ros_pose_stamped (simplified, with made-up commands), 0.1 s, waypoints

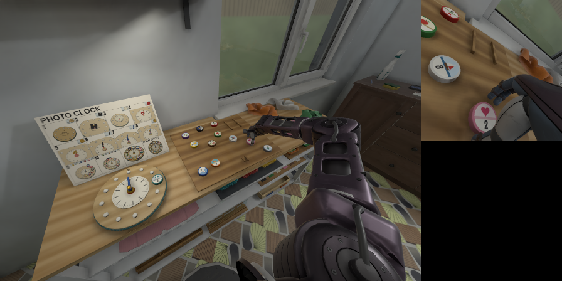R 519 -529 29, 0 -1 -100, 85 -53 0, 55, tips 13 5 105, 20 74 106, 5 72 105, -8 34 56, -18 32 51. Base. Camera 123 -45 555, 64 -37 -67, -50 -87 0
pose: {position: {x: 0.5190, y: -0.5285, z: 0.0285}, orientation: {x: 0.874, y: 0.487, z: -0.003, w: 0.002}}
gripper: {position: 0.0551}
thumb: {thumb_x: 0.0126, thumb_y: 0.0055, thumb_z: 0.1047}
index: {index_x: 0.0202, index_y: 0.0743, index_z: 0.1057}
middle: {middle_x: 0.0052, middle_y: 0.0720, middle_z: 0.1053}
ring: {ring_x: -0.0079, ring_y: 0.0342, ring_z: 0.0556}
little: {little_x: -0.0178, little_y: 0.0324, little_z: 0.0505}
base: {forward: 0.0000, left: 0.0000, turn_left: 0.000}

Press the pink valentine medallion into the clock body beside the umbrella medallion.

pose: {position: {x: 0.5191, y: -0.5285, z: 0.0211}, orientation: {x: 0.872, y: 0.489, z: -0.002, w: 0.003}}
gripper: {position: 0.0429}
thumb: {thumb_x: 0.0127, thumb_y: 0.0119, thumb_z: 0.1047}
index: {index_x: 0.0201, index_y: 0.0688, index_z: 0.1057}
middle: {middle_x: 0.0052, middle_y: 0.0637, middle_z: 0.1054}
ring: {ring_x: -0.0079, ring_y: 0.0342, ring_z: 0.0557}
little: {little_x: -0.0177, little_y: 0.0324, little_z: 0.0506}
base: {forward: 0.0000, left: 0.0001, turn_left: 0.000}
